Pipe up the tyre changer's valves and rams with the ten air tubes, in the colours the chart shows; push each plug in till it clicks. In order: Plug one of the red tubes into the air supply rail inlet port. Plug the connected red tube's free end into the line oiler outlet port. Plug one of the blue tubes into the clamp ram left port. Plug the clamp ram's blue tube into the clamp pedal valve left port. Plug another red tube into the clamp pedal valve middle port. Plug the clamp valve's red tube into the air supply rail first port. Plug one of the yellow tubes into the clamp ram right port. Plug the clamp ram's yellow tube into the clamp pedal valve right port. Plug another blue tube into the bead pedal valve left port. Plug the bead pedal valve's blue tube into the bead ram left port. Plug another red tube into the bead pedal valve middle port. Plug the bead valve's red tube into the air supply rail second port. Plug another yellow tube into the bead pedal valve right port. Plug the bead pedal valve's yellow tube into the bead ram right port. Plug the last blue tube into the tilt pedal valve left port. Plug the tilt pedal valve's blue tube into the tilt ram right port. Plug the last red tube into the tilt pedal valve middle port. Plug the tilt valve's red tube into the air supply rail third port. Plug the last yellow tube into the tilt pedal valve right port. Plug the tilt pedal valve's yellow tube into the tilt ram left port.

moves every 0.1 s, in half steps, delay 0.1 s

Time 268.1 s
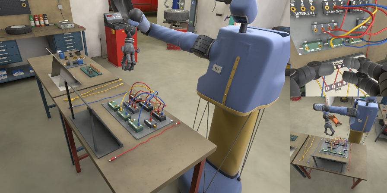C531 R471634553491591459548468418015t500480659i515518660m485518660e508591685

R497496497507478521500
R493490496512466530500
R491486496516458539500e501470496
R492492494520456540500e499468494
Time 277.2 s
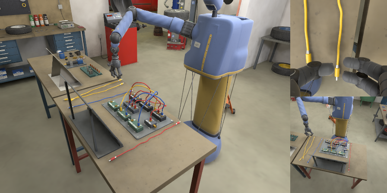C531 R438702667501600500436500577015t500480659i515518660m485518660e474571761

R502536500e494538500
R504528499e494538501
R504520499e495536503
R502510500
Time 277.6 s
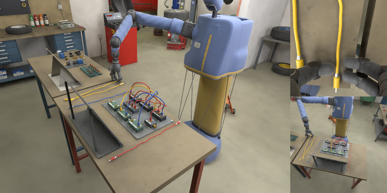C531 R438710667500600500437500577015t500480659i515518660m485518660e472579761

hold
hold
Rt500504500i500496500m500496500
Ri500495500
Rt500504500i500495500m500495500
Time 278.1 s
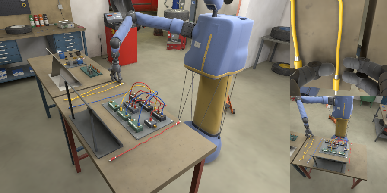C531 R438711667500600500437500577014t500481659i515517660m485518660e472581761

Rt500504500i500495500m500496500
Ri500495500m500496500
Rt500503500i500495500m500496500
Rt500504500i500495500m500496500
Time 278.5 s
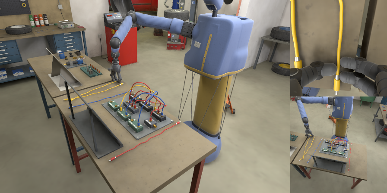C531 R438711667500600500437500577003t500486658i515511660m485512660e472581761

Ri500495500m500501500
Rt500500499i500494500
Rt500499499i500494499
Rt500504497i500496497m500496498
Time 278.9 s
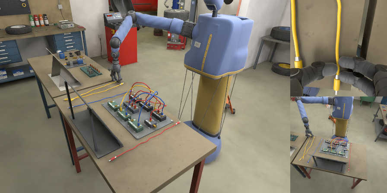C531 R438711667500600500437500577001t500487659i515509661m485512660e472581761

Rt500513493i500492494m500490495
R504500499t500520488i500487491m500484492
Rt500520487i500485490m500484491
hold
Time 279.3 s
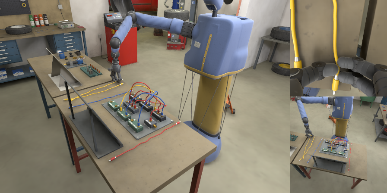C531 R438711667500600500437500577000t500489658i515507659m485509658e472582761

Rt500518487i500484490m500487493
hold
hold
hold
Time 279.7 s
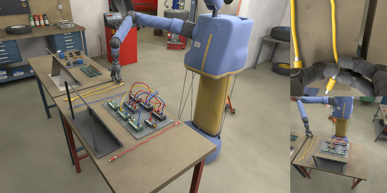C531 R438711667500600500437500577000t500489658i515507659m485506658e472582761

R502496500t500519487
R502492500
R502482500i500483490
R504470499m500487493
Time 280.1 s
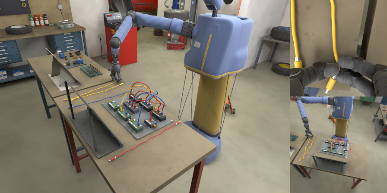C531 R438711667500600500437500577000t500490658i515507660m485506658e472581761

R504454501
R504446501
R504460499i500482489m500487492
hold
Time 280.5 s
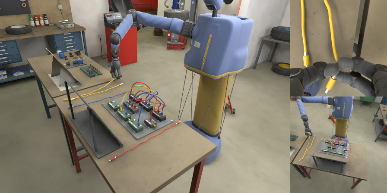C531 R438702667500600499437500577000t500490658i515507660m485506658e473579763

hold
hold
R502496500
hold
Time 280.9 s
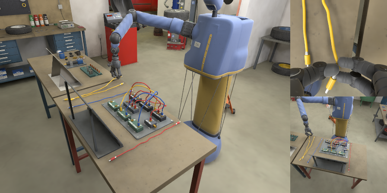C531 R438701667500600500437500577000t500490658i515507660m485506658e473578763

R503478495
R503446487498500500500e505480503
R504412476495498503500e511468510
R506390468491498506500e514466513
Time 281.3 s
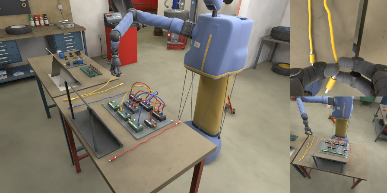C531 R438694665499600498437501577000t500490658i515507660m485506658e474576764

R506378457489498507500e513462511
R506376451488496509500e512462507
R505378445486496510500e510470506
R506382441484496510500e510472506
